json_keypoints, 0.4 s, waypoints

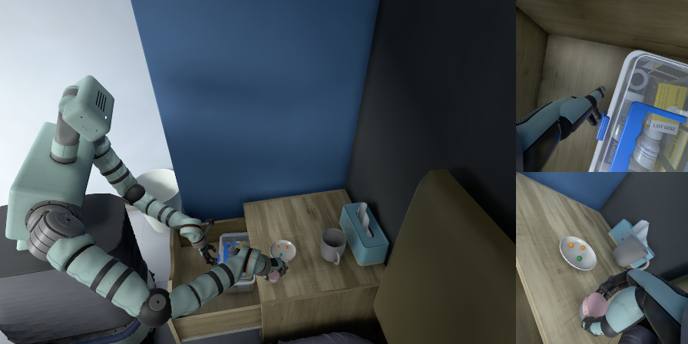R 731 -244 525, 0 0 -100, 96 29 0, 34, tips 15 15 105, 20 62 105, 6 62 105. L 559 -39 384, 71 -47 -53, 44 -29 85, 0, tips 55 -80 67, 19 -67 88, 4 -70 93. Base. Camera 573 -869 1546, 14 75 -65, 98 -21 -3
{"right": {"points": [731.6, -244.2, 644.9, 705.4, -251.8, 524.9, 757.3, -236.0, 524.8], "thumb": [14.7, 15.5, 104.7], "index": [20.1, 62.5, 105.4], "middle": [5.7, 62.2, 105.1]}, "left": {"points": [474.0, 17.5, 447.9, 563.2, -41.7, 392.8, 554.4, -35.9, 375.9], "thumb": [54.6, -80.0, 66.6], "index": [19.2, -67.3, 88.4], "middle": [4.0, -70.3, 93.3]}, "base": [0.0, 0.0, 0.000]}

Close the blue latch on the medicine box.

{"right": {"points": [731.7, -243.5, 629.3, 712.7, -249.0, 509.3, 750.6, -237.5, 509.4], "thumb": [14.5, 24.5, 102.7], "index": [19.1, 57.5, 104.4], "middle": [5.7, 58.2, 104.1]}, "left": {"points": [486.5, 14.6, 448.9, 576.6, -43.1, 393.7, 567.7, -37.3, 376.8], "thumb": [54.1, -80.5, 66.6], "index": [20.2, -67.3, 87.5], "middle": [4.2, -70.3, 93.2]}}
